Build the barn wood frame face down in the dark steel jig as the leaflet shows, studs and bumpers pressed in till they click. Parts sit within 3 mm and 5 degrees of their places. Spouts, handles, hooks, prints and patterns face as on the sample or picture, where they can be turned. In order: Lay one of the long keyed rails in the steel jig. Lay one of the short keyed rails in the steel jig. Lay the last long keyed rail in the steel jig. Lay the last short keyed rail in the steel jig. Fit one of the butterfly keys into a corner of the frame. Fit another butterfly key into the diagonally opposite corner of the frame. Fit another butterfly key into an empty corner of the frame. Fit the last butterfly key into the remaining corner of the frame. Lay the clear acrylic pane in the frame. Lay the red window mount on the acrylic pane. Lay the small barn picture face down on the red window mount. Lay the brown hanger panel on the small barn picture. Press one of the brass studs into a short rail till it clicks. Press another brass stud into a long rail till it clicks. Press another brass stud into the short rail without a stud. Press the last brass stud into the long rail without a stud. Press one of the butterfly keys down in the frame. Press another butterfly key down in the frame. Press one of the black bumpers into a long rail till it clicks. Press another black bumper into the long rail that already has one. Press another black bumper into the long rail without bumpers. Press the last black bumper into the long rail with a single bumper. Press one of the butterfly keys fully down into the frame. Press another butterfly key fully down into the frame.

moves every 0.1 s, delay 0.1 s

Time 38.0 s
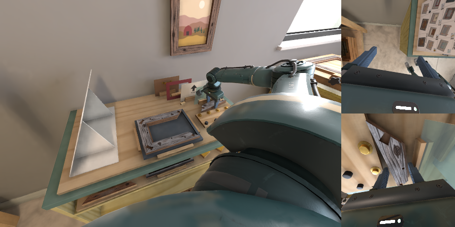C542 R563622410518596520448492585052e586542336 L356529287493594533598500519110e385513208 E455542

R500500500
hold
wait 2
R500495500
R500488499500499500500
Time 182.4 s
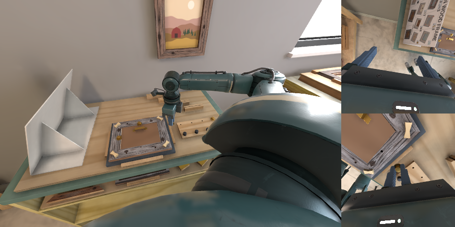C542 R498610357499600499529501596014e573552343 L356529287493594533598500519110e385513208 E455542

R477499492
R485499494
hold
R499500499
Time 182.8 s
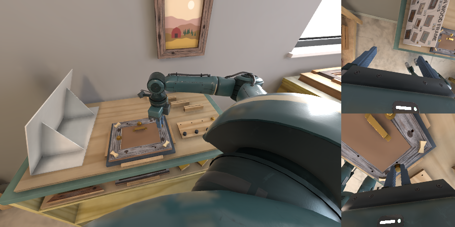C542 R487609353499600499529501596014e563556346 L356529287493594533598500519110e385513208 E455542

R500500500
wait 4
R500504500
R501509500
R501513500
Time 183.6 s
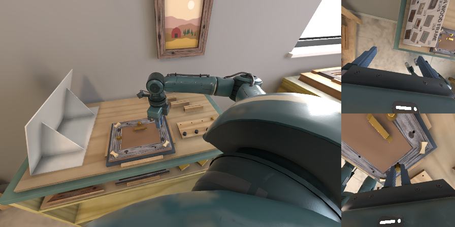C542 R487610353499600499529501596014e563556346 L356529287493594533598500519110e385513208 E455542

R501514501
R500511500
R500508500
R501508500
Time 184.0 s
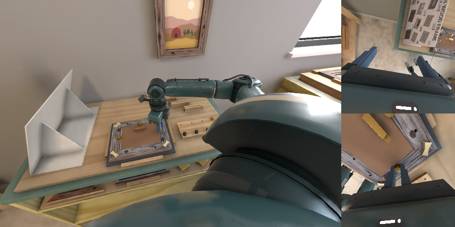C542 R487615353499600499529501596014e563558346 L356529287493594533598500519110e385513208 E455542

R501510500
R502516499
R503522499
R504525498
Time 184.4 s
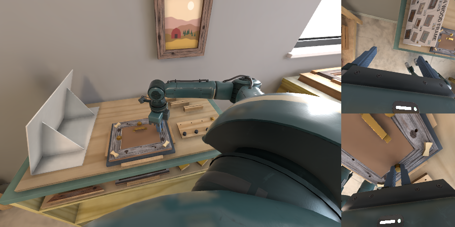C542 R487616354498600500529500596014e563559346 L356529287493594533598500519110e385513209 E455542

R505528498
R505529498
hold
R499503503499500500500 L499502505
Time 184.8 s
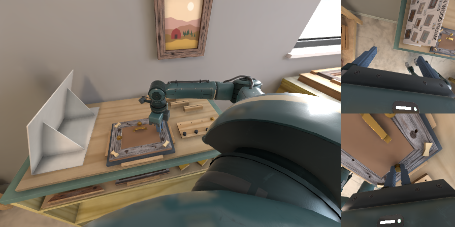C542 R487616354497600502529499596014e564559347 L356529287493594533598500519110e385513209 E455542

hold
hold
R502503499
hold
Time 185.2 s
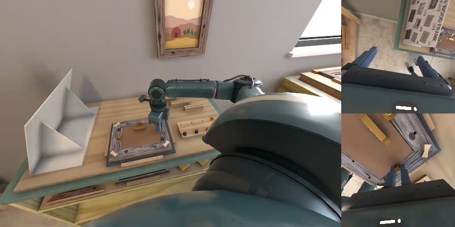C542 R486615354496600501529500596014e564558346 L356529287493594533598500519110e385513208 E455542

R501502500
R501501500
hold
hold
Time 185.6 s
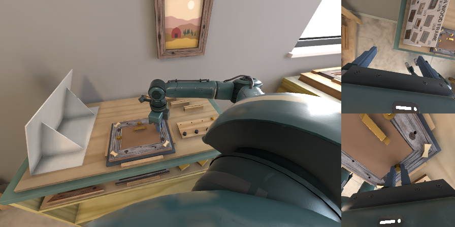C542 R487616354497600501529500596014e564558346 L356529287493594533598500519110e385513208 E455542

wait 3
R502501498500500498500
R503502497499500497500
R503502497
R503502498
R503502499
